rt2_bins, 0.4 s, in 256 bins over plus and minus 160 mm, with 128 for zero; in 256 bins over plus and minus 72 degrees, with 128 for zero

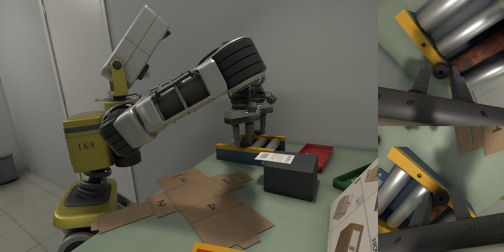R 423 -113 74, 0 0 -100, -100 -10 0, 33. L 545 -11 74, 0 0 -100, -99 14 0, 33. Base. Camera 80 -738 301, 24 95 -21, 96 -26 -9

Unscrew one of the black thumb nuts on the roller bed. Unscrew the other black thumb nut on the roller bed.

0 128 127 128 128 128 109 203 128 128 128 128 128 109 202 128 128 128
